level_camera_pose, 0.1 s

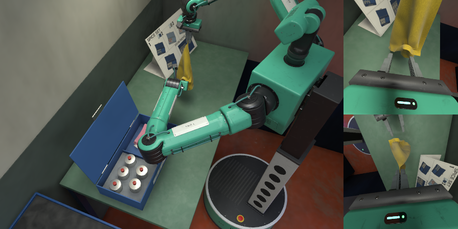R 81 856 1162, 2 100 3, -93 0 37, 2. L 39 1063 1062, 18 64 74, 97 -1 -23, 44. Base. Camera 2135, -1 78 62, 100 1 0
R520714540502600503407500537002 L510766515518564574597499477044 B500500500

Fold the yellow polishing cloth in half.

R520714540502600503407501537000 L510766515518565574597499477045
